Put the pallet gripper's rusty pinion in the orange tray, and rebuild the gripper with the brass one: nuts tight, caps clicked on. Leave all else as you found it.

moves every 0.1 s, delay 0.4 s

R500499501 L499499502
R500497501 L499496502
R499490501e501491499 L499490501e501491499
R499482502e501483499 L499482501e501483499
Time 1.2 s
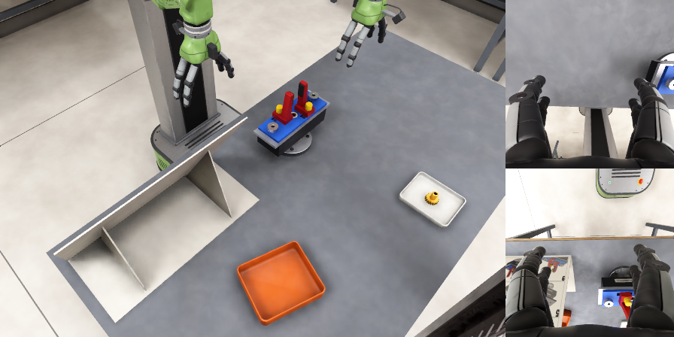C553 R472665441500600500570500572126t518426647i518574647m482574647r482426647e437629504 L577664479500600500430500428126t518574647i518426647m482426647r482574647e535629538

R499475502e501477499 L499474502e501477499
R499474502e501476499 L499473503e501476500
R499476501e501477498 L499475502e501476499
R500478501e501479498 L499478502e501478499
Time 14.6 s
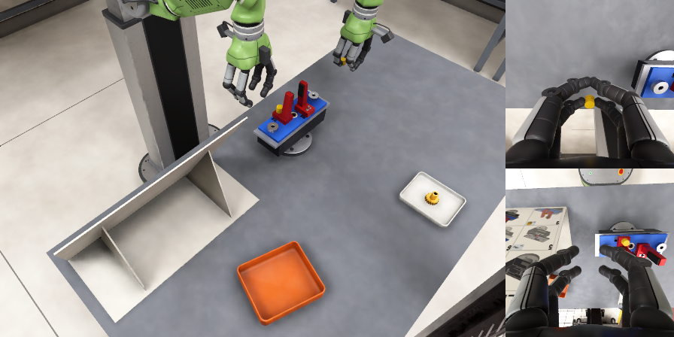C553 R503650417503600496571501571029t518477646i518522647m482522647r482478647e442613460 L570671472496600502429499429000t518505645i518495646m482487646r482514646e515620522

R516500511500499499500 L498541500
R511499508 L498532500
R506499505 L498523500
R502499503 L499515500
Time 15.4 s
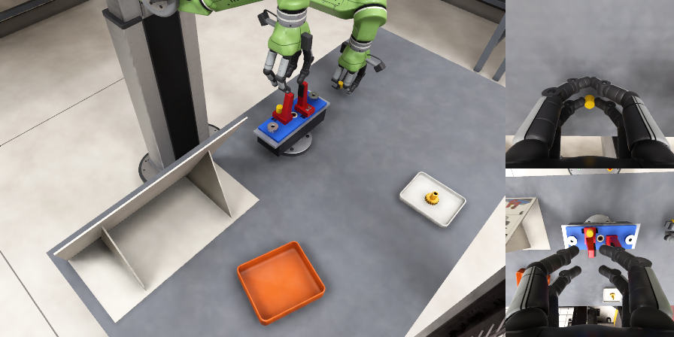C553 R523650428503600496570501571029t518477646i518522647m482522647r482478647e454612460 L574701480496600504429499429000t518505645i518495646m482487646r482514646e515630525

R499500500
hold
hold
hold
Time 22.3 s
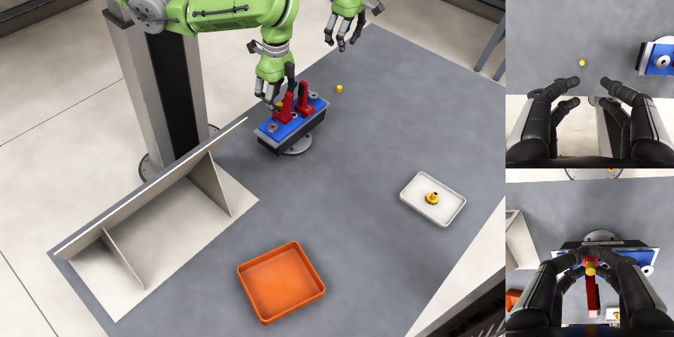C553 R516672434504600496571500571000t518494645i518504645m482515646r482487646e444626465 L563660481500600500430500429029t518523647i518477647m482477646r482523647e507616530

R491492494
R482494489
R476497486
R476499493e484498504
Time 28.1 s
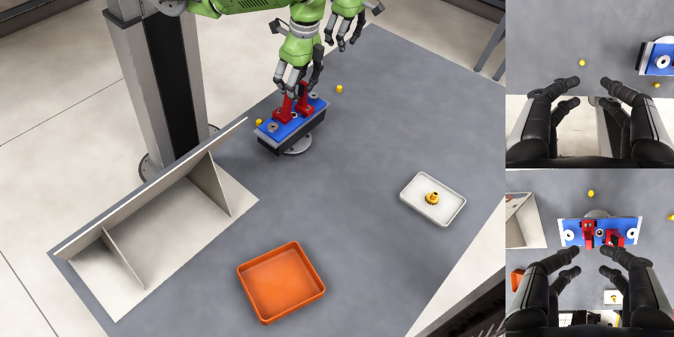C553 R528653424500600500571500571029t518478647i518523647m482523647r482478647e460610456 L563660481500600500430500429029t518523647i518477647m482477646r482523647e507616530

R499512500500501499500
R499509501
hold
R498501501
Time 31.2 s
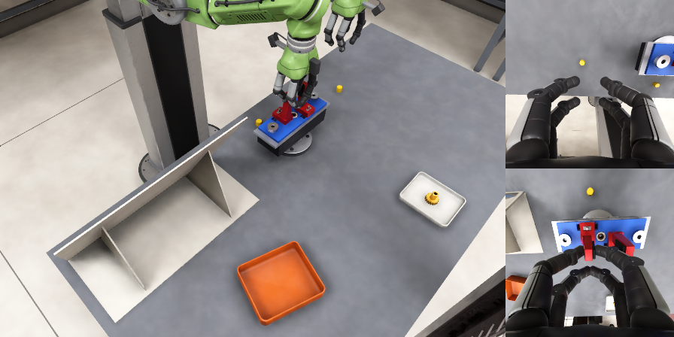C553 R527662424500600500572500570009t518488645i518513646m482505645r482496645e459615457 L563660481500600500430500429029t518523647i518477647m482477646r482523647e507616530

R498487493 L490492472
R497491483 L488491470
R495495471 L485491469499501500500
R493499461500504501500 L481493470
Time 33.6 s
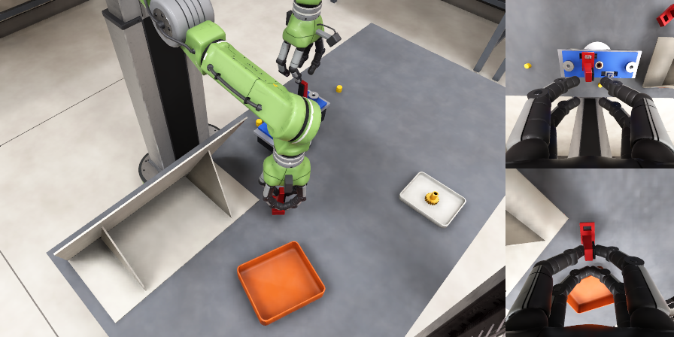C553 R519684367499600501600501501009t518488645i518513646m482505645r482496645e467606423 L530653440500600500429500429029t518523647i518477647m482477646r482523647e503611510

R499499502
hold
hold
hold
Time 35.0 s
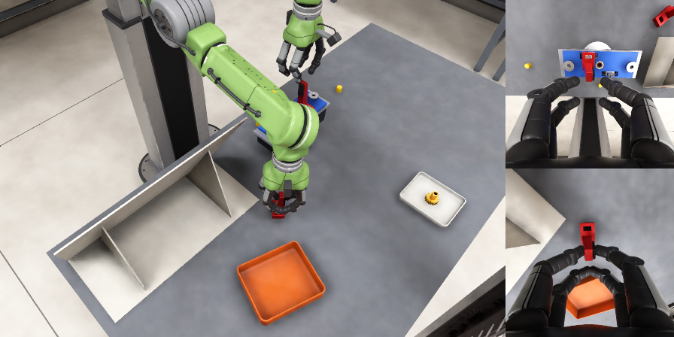C553 R519687367500600500600500501009t519488645i518513646m482505645r482496645e468606423 L531653440500600500429500429029t518523647i518477647m482477646r482523647e503611510

L499509501
L500504501
hold
hold
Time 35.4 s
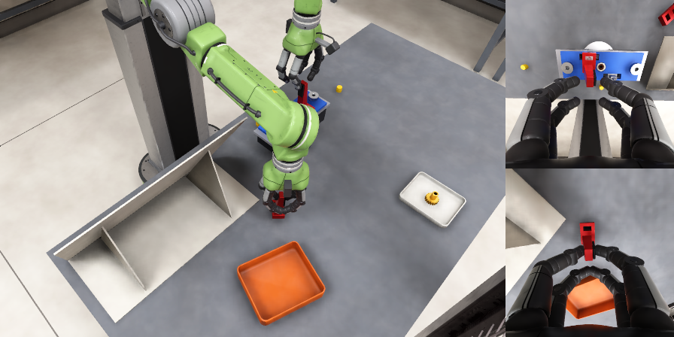C553 R519687367500600500600500501009t519488645i518513646m482505645r482496645e468606423 L531659440500600500429500429029t518523647i518477647m482477646r482523647e503614510

hold
hold
hold
hold
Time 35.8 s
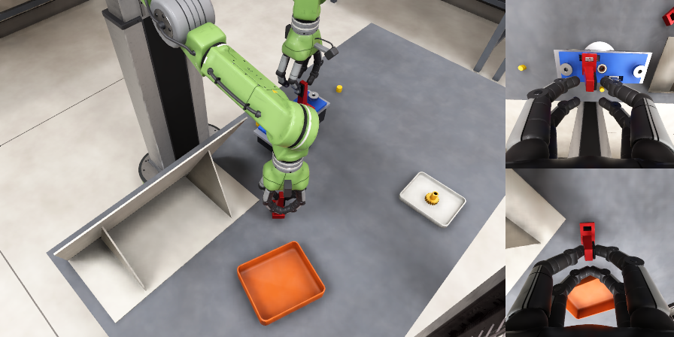C553 R519687367500600500600500501009t519488645i518513646m482505645r482496645e468606423 L531662440500600500430500429029t518523647i518477647m482477646r482523647e503616511

Lt500494500i500505500m500505500r500495500
hold
Lt500494500i500506500m500505500r500495500
Lt500494500i500506500m500505500r500495500
Lt500494500i500506500m500505500r500495500
Lt500497500i500506500m500505500r500495500
Lt500500499i500501499m500505500r500495500
Lm500505500r500495500
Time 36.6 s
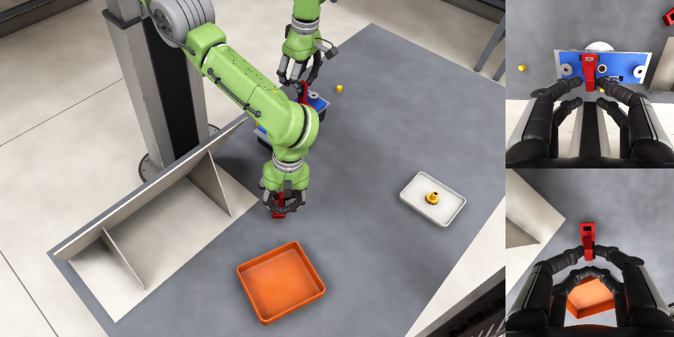C553 R519687367500600500600500501009t519488645i518513646m482505645r482496645e468606423 L531662440501600500430500429019t518517647i518482647m482482647r482518647e503616511

Lm500505500r500495500
Lm500505500r500494500
Lm500505500r500494500
Lt500493497i500510496m500509495r500491495
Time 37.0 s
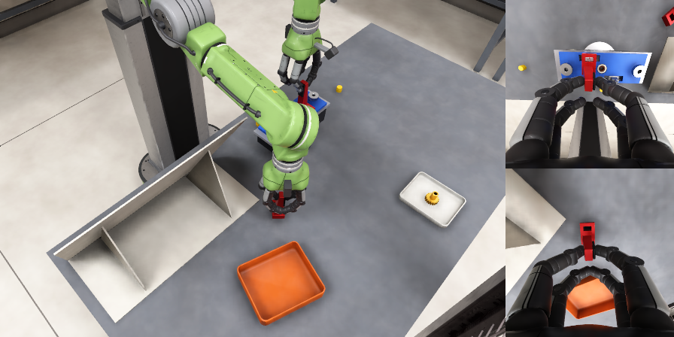C553 R519687367500600500600500501009t519488645i518513646m482505645r482496645e468606423 L531662440501600500430500429014t518515648i518485648m482487647r482513647e503616511

Lt500479490i500530485m500527483r500473483
Lt500468481i500544470m500540467r500460467
Lt500465477i500546465m500543463r500457462
L499499501
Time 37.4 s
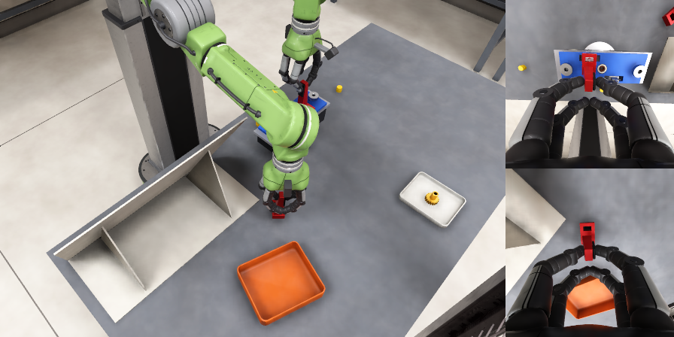C553 R519687367500600500600500501009t519488645i518513646m482505645r482496645e468606423 L531662440501600500430500429015t518515647i518484647m482493647r482507647e503616511

Lt500466478i500546465m500542465r500458464
hold
L499498501
L499493501
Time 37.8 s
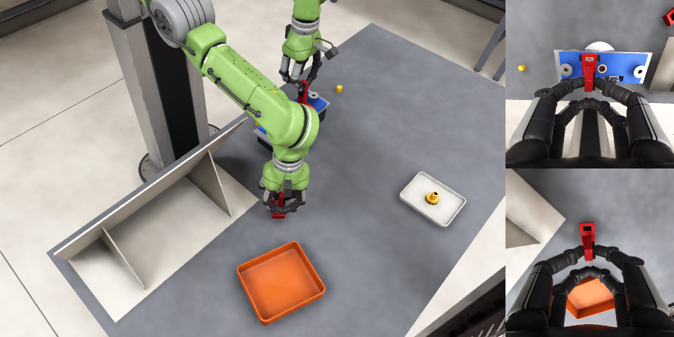C553 R519687367500600500600500501009t519488645i518513646m482505645r482496645e468606423 L531662440500600500430500429009t518512645i518487646m482495644r482504645e503616511

L500487502
L500484502
L500483502
L501485504
L504487508
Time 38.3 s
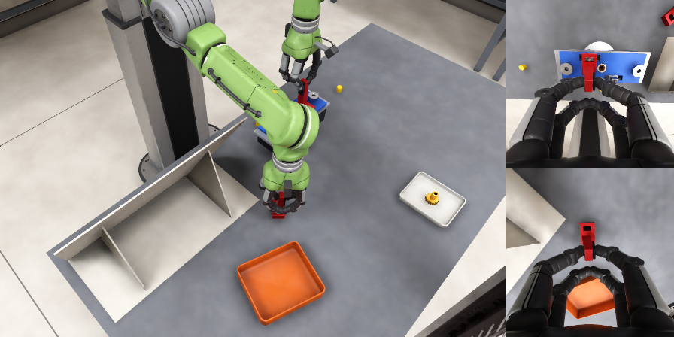C553 R519687367500600500600500501009t519488645i518513646m482505645r482496645e468606423 L531660440501600500430500429009t518512645i518487646m482496644r482504645e503615511

L510492517
L517497527
L523500537
L526500543
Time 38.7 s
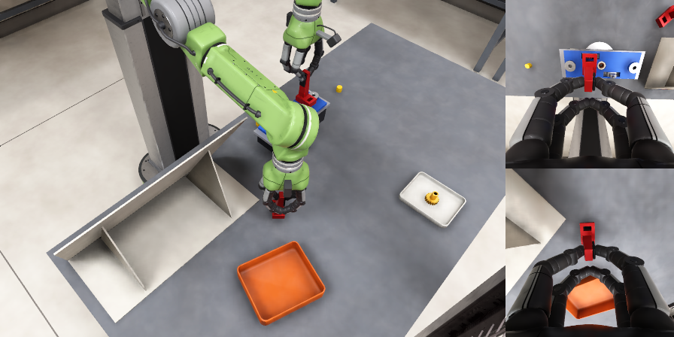C553 R519687367500600500600500501009t519488645i518513646m482505645r482496645e468606423 L531654441501600500430500429009t518512645i518487646m482496644r482504645e503612511

L528499546
L529499546
L529499546
L529500546e502502516
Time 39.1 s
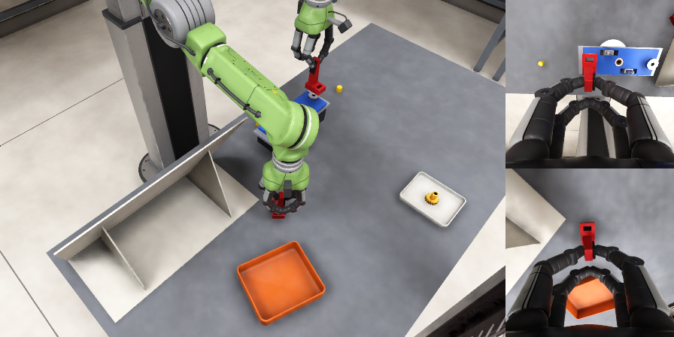C553 R519687367500600500600500501009t519488645i518513646m482505645r482496645e468606423 L539653453500600499430500429009t518512645i518487646m482496644r482504645e503611518

L528500546e503503514
L528500546
L529501545
L528505544
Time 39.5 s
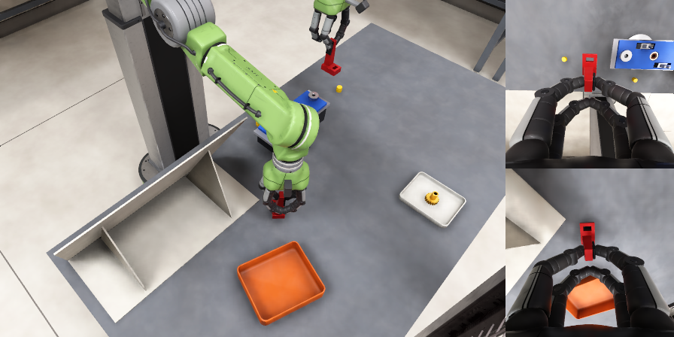C553 R519687367500600500600500501009t518488645i518513646m482505645r482496645e468606423 L552652472500600499430500429009t518512645i518487646m482496644r482504645e503611528

L523515539501500500500
Re501497499 L516525531e503517506
L508538520e499519505
Re501498499 L502546511e495519505
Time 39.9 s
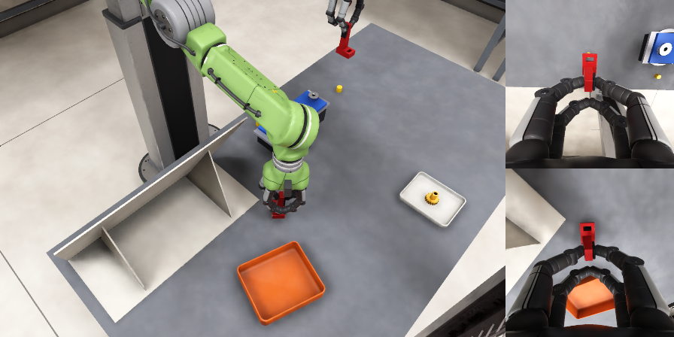C553 R519687367500600500600500501009t518488645i518513646m482505645r482496645e468606423 L565653491500600499430500429009t518512645i518487646m482496644r482504645e504611534

Re501497499 L498547505e494519504
L497543503
L497534501
L498525501
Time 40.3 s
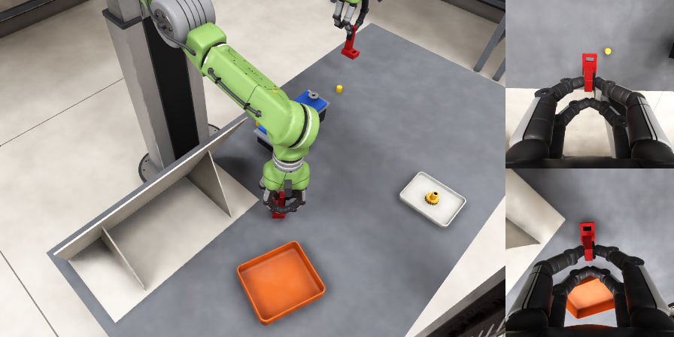C553 R519687367500600500600500501009t518488645i518513646m482505645r482496645e468606423 L571666502499600500430499429009t518512645i518487646m482496644r482504645e504617538

L498517501
L498510501
L499504500
hold
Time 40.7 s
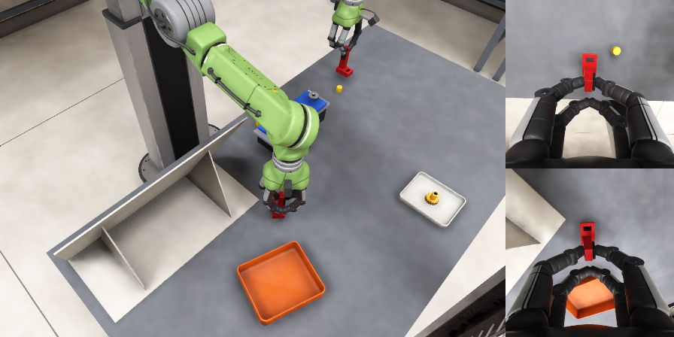C553 R519687367500600500600500501009t518488645i518513646m482505645r482496645e468606423 L570683503499600500430500429009t518512645i518487646m482496644r482504645e502624539

hold
hold
hold
R499500502t500518492i500472486m500475485r500525485 L499500501t500482491i500527486m500524485r500475485
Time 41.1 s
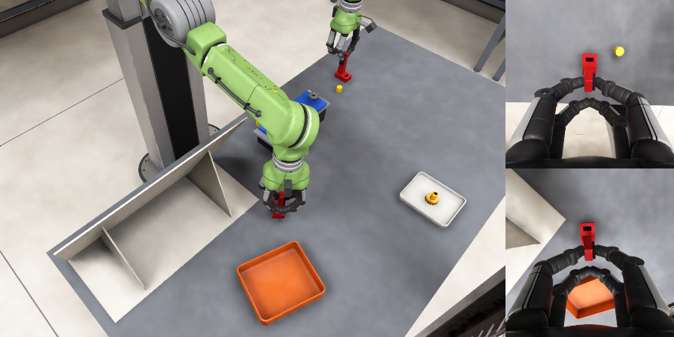C553 R519687367500600500600500501009t518488645i518513646m482505645r482496645e468606423 L570687503500600500430500429009t518512645i518487646m482496644r482504645e501626539

Rt500500501i500499500m500499500r500501500 Lt500500501i500501500m500501500r500499500
Rt500499500i500501500m500501500r500499500 Lt500501500i500499500m500499500r500501500
Rt500499500i500501500m500501500 Lt500501500i500499500m500499500r500501500
Rt500499499i500501499m500501499r500499499 Lt500501499i500499500m500499499r500501499
R499498501t500498499i500502499m500501499r500498499 L500498501t500502499i500498499m500499499r500501499
R499489501t500491500i500508500m500512500r500488500 L499490501t500509500i500491500m500488501r500513500
R499480502500501500500t500490501m500514501r500486501 L499481500t500509500m500487501r500514501
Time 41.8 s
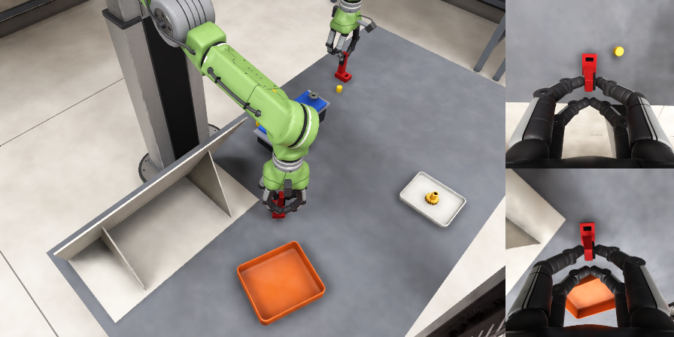C553 R519687367500600500600500501014t518485646i518515647m482507646r482493646e468606423 L570687503500600500430500429014t518515646i518485646m482493645r482507646e501626539

R498477506500505500500t500494501i500505500r500488501 L497477496500501500500i500495500m500488501
R498479512500511500500t500500501i500501500 L495479490500503500500t500500501i500499501m500494501r500506501
R498483523500520500500t500502500m500503500 L492483478500505500500m500497501
R498488533500530500500 L488486467500508500500i500501500
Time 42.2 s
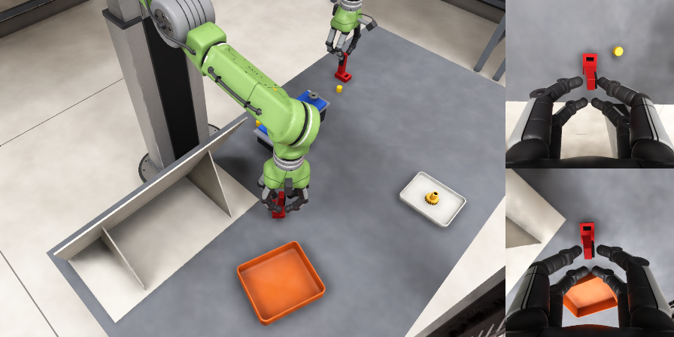C553 R519685367500600500600500501025t518479646i518520646m482513646r482487646e468606423 L570685503500600500430500429025t518521646i518480646m482487645r482513645e501625539

R497491537500537500500 L485487459500511500500t500499500
R496491537501541501500 L484487455500513501500
R494491537501543501500 L484486452499514501500
R491491537501543500500 L482486452499514500500
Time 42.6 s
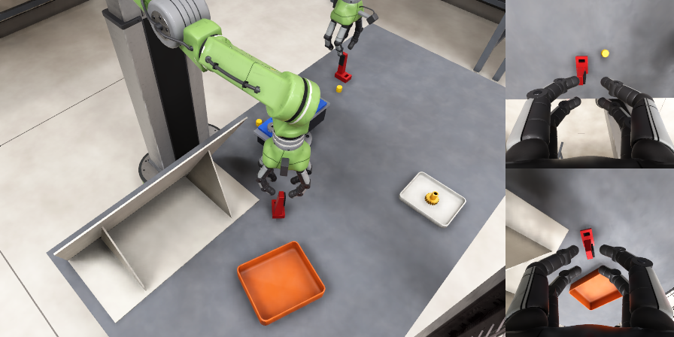C553 R519677374501600500598499479030t518477647i518523646m482522647r482478646e465610428 L568677497501600500426500433030t518523647i518477647m482478647r482522647e502622538

R486490539501542500500 L480488453499513500500
R482489541501540501500 L478490454499511500500
R482490542501528501500 L476495456499507500500
R487493541501514501500 L475499459
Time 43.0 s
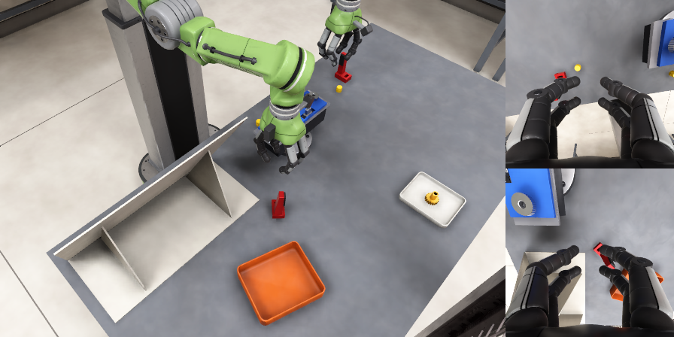C553 R517673390500600499568499427029t518477647i518522646m482523646r482478646e460619439 L561671477500600500414500448029t518523647i518478646m482478647r482522647e505619531

R498498536501505501500 L477502466
R508502528 L481503474
R511504519 L486503482
R510503511 L491502489
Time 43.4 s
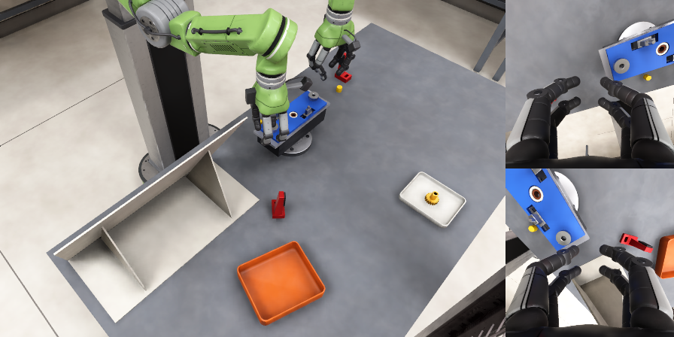C553 R511668407501600499527499404029t518477647i518522646m482523646r482478646e452626451 L551668457500600501408501461029t518523647i518478646m482478647r482522647e507617521

R505502505
R501500502 L498500500
hold
hold
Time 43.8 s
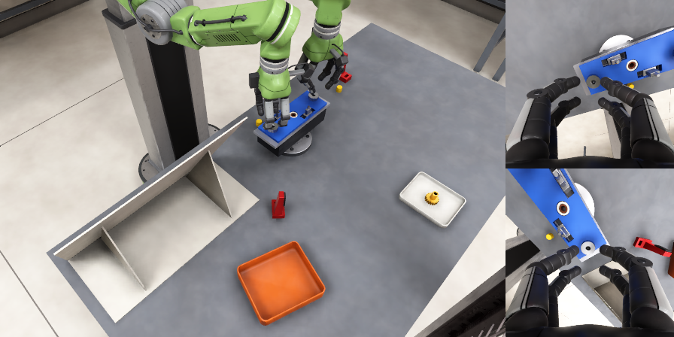C553 R514669417500600500525500403029t518477647i518522646m482523646r482478646e450628456 L544669447500600500408500460029t518523647i518478646m482478647r482522647e507617514

hold
hold
hold
hold
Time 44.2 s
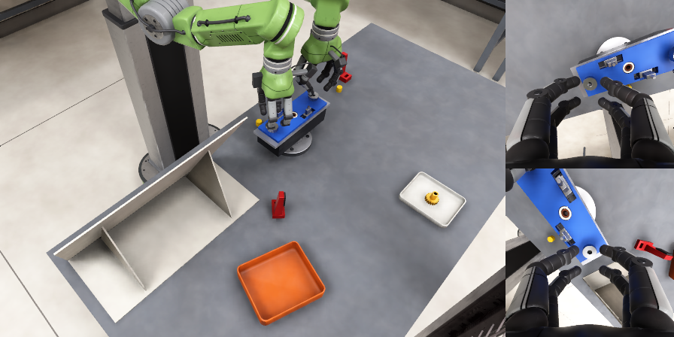C553 R515670418500600500525500403029t518477647i518522646m482523646r482478646e451628456 L543670446500600500408500460029t518523647i518478646m482478647r482522647e506617514

R499506501 L499506501
R499512501 L499512501
R499515501 L499515501
R499515501 L500514501
R499512501 L500512501500501500500
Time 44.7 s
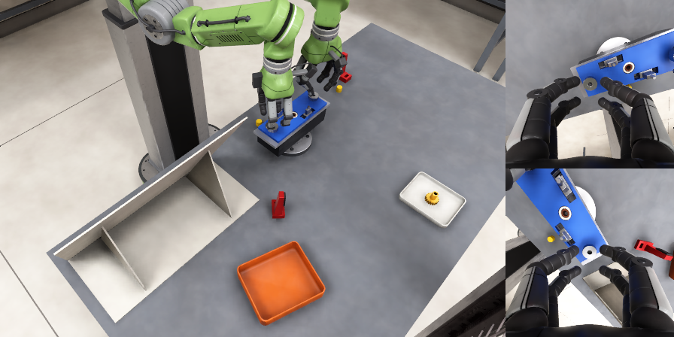C553 R515670418500600500525500403029t518477647i518522646m482523646r482478646e451628456 L543670446500600500408500460029t518523647i518478646m482478647r482522647e506617514

R499508500 L499509501
R499504501
hold
hold
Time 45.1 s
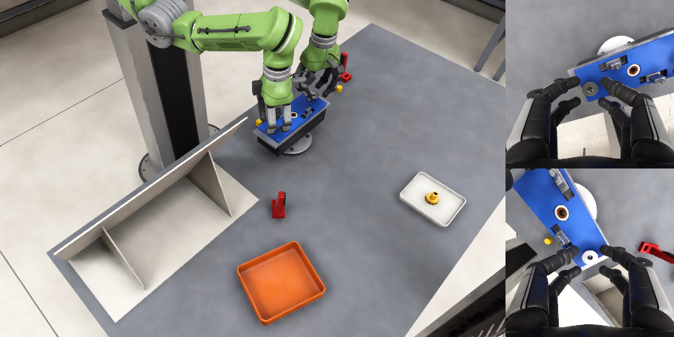C553 R515676418500600500525501403029t518477647i518522646m482523646r482478646e451631457 L543676446500600500408500460029t518523647i518478646m482478647r482522647e506620514

hold
hold
hold
hold
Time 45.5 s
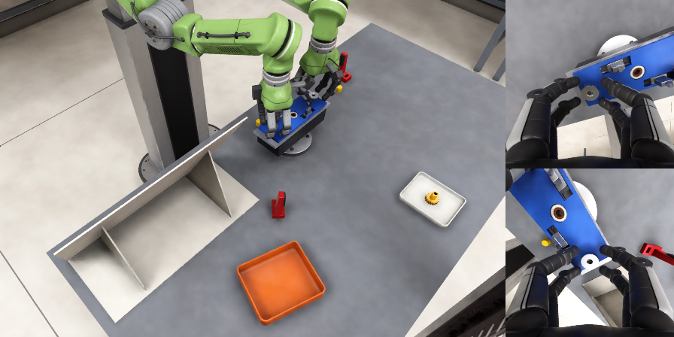C553 R515678418500600500525500403029t518477647i518522646m482523646r482478646e450632457 L543678446500600500408500461029t518523647i518478646m482478647r482522647e506620514

R499499500499499500500t500505500i500495500m500495500r500505500 L500500500500498500500t500494500i500504500m500505500r500495500
R499499500499498500500 L500500501500497500500
R499499501500497500500t500505500i500495500m500495500 L499499501500497500500t500494500i500504500m500505500r500495500
R500499501500497500500t500505500i500495500m500495500r500505500 L499499501500497500500t500494500i500504500m500505500r500495500
R500499501500497500500t500505500i500495500m500495500r500505500 Lt500494500i500504500m500505500r500495500
R499499501500497500500t500505500i500495500m500495500r500505500 L499499501500498500500t500494500i500504500m500506500r500495500
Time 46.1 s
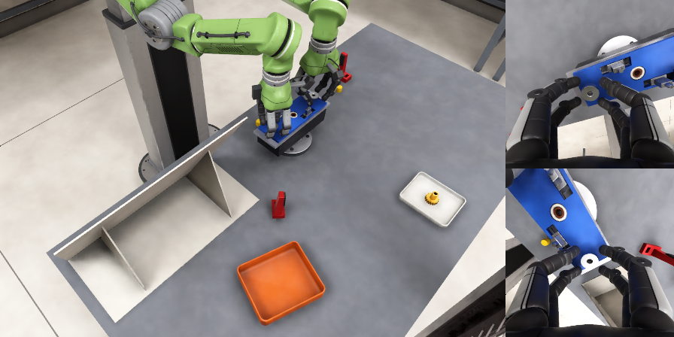C553 R515678418500600500526500403024t518480647i518520647m482520647r482480646e450632457 L543678446500600500409500460024t518519647i518480646m482480647r482520647e506621514

R499500501500498500500t500505500i500495500m500495500r500505500 L499499501500497500500t500494500i500504500m500506500r500495500
R499500501500494500500t500505500i500495500m500495500r500505500 L499499501500493500500t500494500i500504501m500506500r500495500
R499499501500476499500t500503500i500495500m500495500r500505500 L499500501499476500500t500500499i500504501m500506500r500495500
R499499500500458499500t500499500i500495500m500495500r500505500 L500500501499458500500i500505500m500501499r500494500
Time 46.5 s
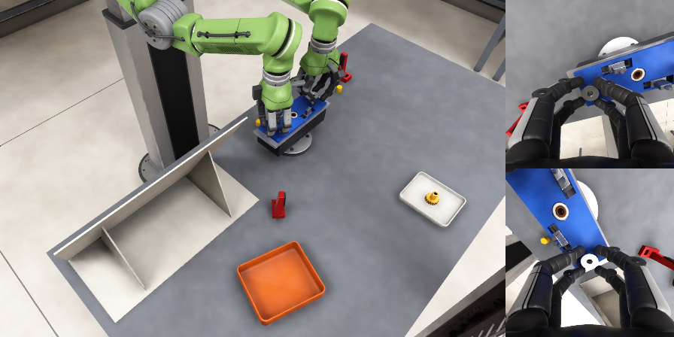C553 R515678418500600500530500405012t518486647i518514647m482515647r482486646e450632457 L543678446500600500410500456011t518512647i518484646m482486647r482514647e506621514

R499499501500449500500i500500499m500495500r500501500 L500499501500449500500i500506500r500500499
R499499501500447500500t500504498i500494497m500496498r500505498 L500499500500447500500i500506499
R500500501500447500500t500512495i500486493m500488493r500513493 L500499500500446499500t500494498i500508496m500511496r500492496
R500500500500446500500t500516493i500478489m500481489r500521489 L500499500500446499500t500488495i500515492m500519492r500483493
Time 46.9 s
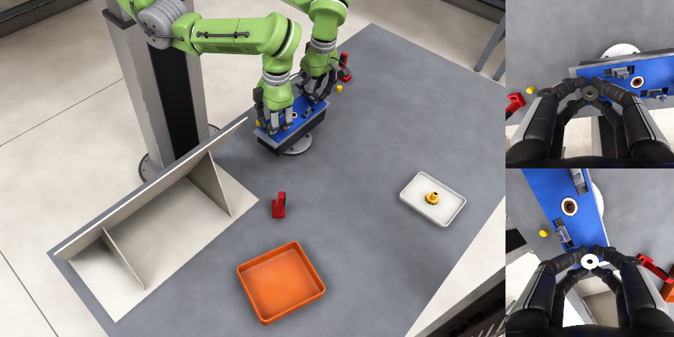C553 R515678418500600500552500415004t519491647i518510647m482509647r482491647e450631457 L543678446500600500424499435004t519508647i518489647m482491648r482508647e506621514

R499499501500446500500t500514493i500478488m500480488r500521488 L500499500500447500500t500484493i500520488m500524488r500478489
R499498501500446500500i500479489m500481489 L500498500500447500500t500486493
R499498501500447500500 L500498501500446500500
R499498501500447500500m500484491r500519490 L500499501500446500500t500487493r500479488
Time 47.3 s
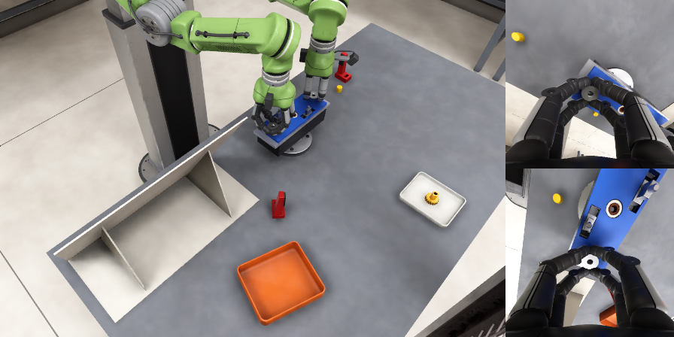C553 R515678418501600500597499476000t519495645i518507646m482505645r482493646e450630457 L543678446500600500492500400000t519508646i518495646m482493646r482506645e506624514

R499498501499447500500 L500499501500446500500
R499498501499446500500 L500498501500446499500
R499498501500446500500 L500499501500447499500
R499498501500446500500 L500499501500447500500
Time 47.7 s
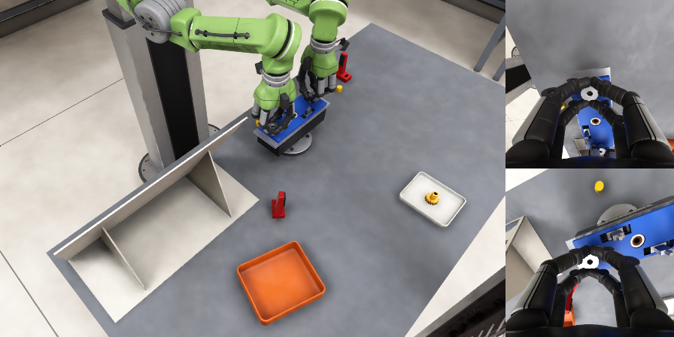C553 R515678418500600501585499552000t519496645i518507645m482502644r482496645e449627457 L543678446500600500565500424000t519506645i518495645m482494646r482504645e506627514

R498499501500446500500e500489500 L500499501500446500500
R498499501500447500500 L500499501500446500500
R498499501500447500500 L500499501500446500500
R499498500500446500500m500484491 L500499501500446500500
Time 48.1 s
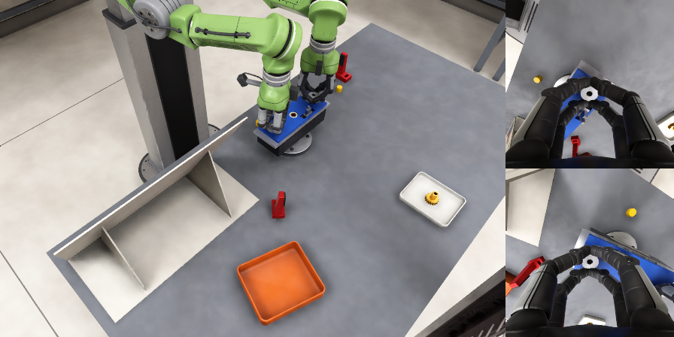C553 R515678418500600501522500597000t519496645i518507646m482502644r482495645e449625457 L543678446500600500600500493000t519506645i518495645m482493646r482504645e507630513

R499498500500446500500r500520489 L500499501500447500500
R499498500500447500500i500480489 L500499501500447500500
R499498500500447499500 L500499501500446500500
R499499500500446499500 L500499501500446500500
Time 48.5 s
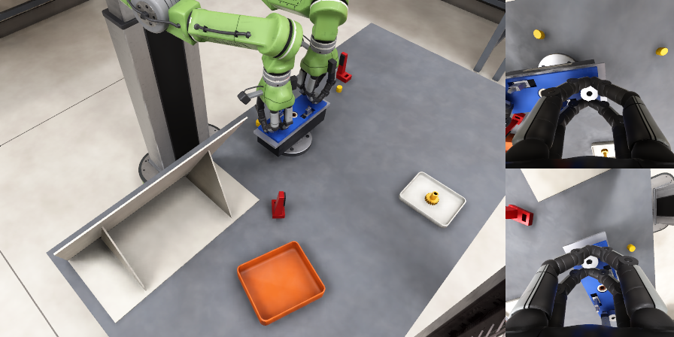C553 R515678418500600501446499584000t519498643i518505645m482502644r482495645e449621458 L543678446500600500575500566000t519506645i518495645m482493646r482504645e507631513

R499499500499446500500 L500499501500447500500
R499498500499446500500 L500499501500447500500
R499498500500447500500 L500499501500446500500
R499499500500447500500 L500499501500446500500
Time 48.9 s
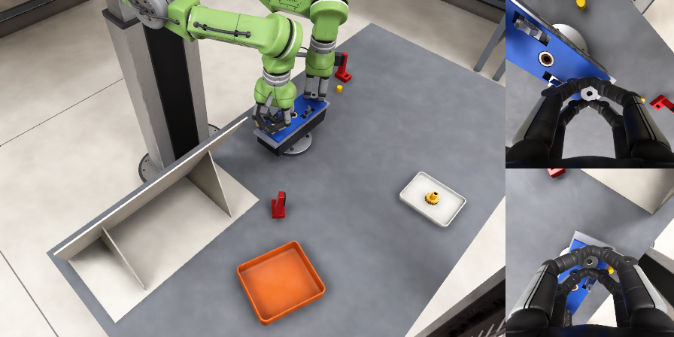C553 R515678418500600501402500521000t520498643i518505645m482502644r482495646e449618458 L543678446500600500506500600000t519506645i518495645m482494646r482504645e507633512

R499499501500447500500t499510495 L500499501500447500500
R500498501500450500500 L500499501500450500500
R499499501500468500500m500484491 L499499501500468499500r500482490
R499499501 L499499501500488499500m500521488
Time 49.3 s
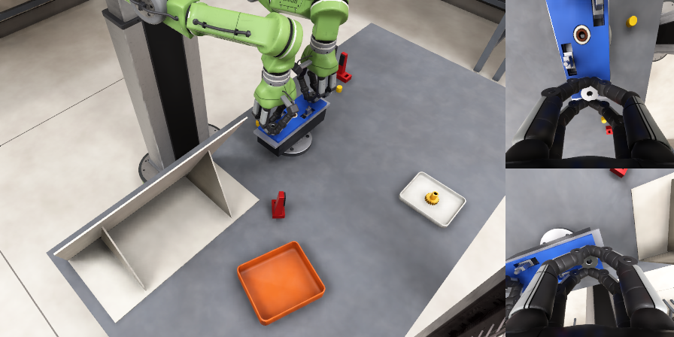C553 R515678418499600500416499446000t520498643i518504645m482502644r482495646e449616458 L543678446499600500433500574000t519506645i518495645m482494646r482504645e507635512

R499499501500498500500t499508496i500483491m500486493r500518490
Rt499506497i500486492m500489494r500515492 Lt499491496i500513494m500515493r500488494
hold
Rt499505498i500487493m500489495r500514493
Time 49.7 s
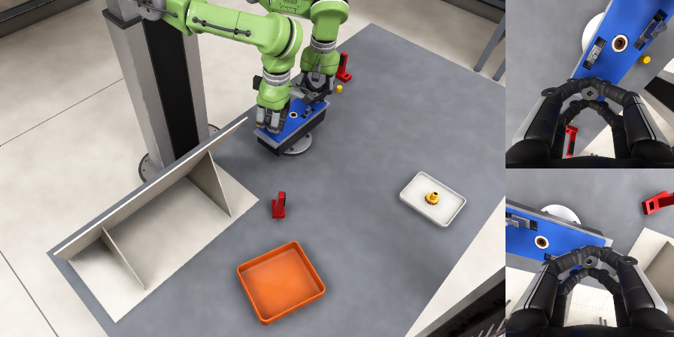C553 R515678418500600499459499409000t520498644i518504646m482502644r482495646e449613458 L543678446500600500403500526000t519506645i518495645m482496646r482502644e507636512

Li500513493m500515492
Lr500487493
Rt499506497
R499498502i500487493
hold
Rt499507496i500485492m500488493r500515492 Lr500487494
Rt499506497i500486493m500488494r500514493
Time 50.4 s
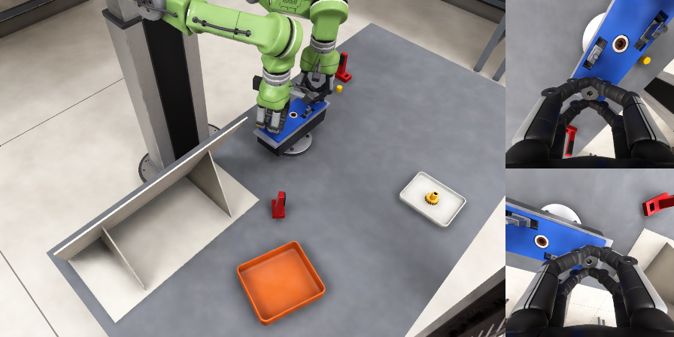C553 R515678418499600499460499408000t520498644i518504645m482502645r482495646e449613458 L543678446500600500403500525000t519506646i518495645m482496646r482503645e507636512

Lt500489495i500515492m500517491r500485492
Rt499504498i500488494m500491495r500512494 Lt500490495i500513493m500514492r500487493
R499499502500502499500t499497500i500497497m500500498r500503497 L499499501500502500500t499498498i500504497m500505496r500497497
R499499502500503500500t499489502i500507500m500509501r500493500 L499499500500503500500t499506500i500493500m500493500r500508501
R499498501500503500500t499487502i500511501m500513502r500489501 L500499500500503500500t499509501i500490501m500489501r500513502
R499498501500514500500t499488503i500511502m500513503r500488502e502497498 L500499501500514500500i500489502m500487502r500514502
R499499501500534500500t500495501i500509501m500510502 L499499501500534500500t500505501i500492502r500511502
R500500501500548500500i500503501m500503501r500498501 L499499501500548500500t500501501i500497501m500497501r500504501
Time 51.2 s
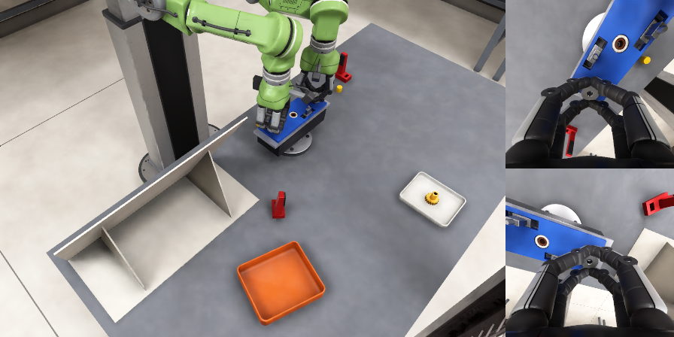C553 R515678418500600499459499409000t520498644i518505645m482502644r482496645e448613458 L543678446500600500404500527000t519507645i518495645m482496645r482503645e507636512

R500500500500553500500t500501500i500499500 L499500500500553500500i500500501m500501500r500499500
R499499500500554500500i500498500m500498500r500501500 L499500501500554500500t500499500i500501500
R499499501500554500500 L499499501500554500500
R499499501500554500500 L499499501500554500500
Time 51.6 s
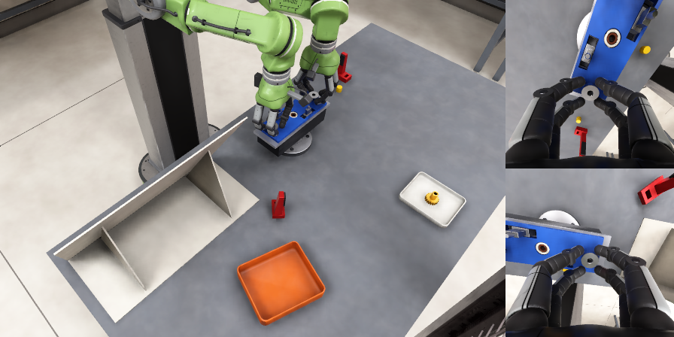C553 R515678418500600500437499422016t519484647i518516647m482516647r482484646e449613458 L543678446500600500413500550015t518515646i518484646m482484646r482516646e507635512

R499499501499554500500 L499499501500554500500
R499500501499554500500 L500499501500554500500
R499500501500554500500 L500500501500554500500
R500499500500554500500 L499499501500554500500
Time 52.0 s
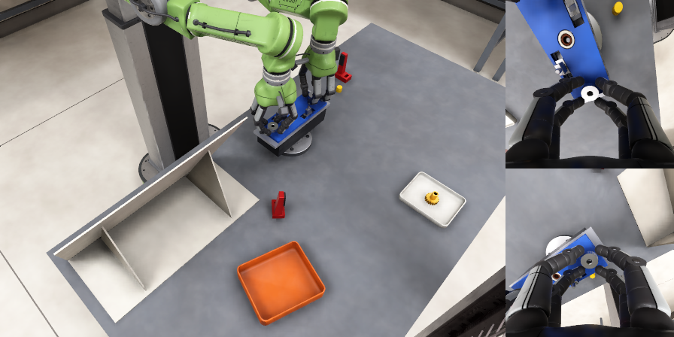C553 R515678418500600500401500489015t519485647i518515647m482516647r482484647e449617458 L543678446500600500474500597015t518515647i518484647m482485647r482516647e507634512

R500499501500554500500 L499499501500553500500
R499499501500553500500 L499500501500553500500
R499499501500553500500 L500499500500554500500
R499499501500554500500e501503499 L499499501500554500500
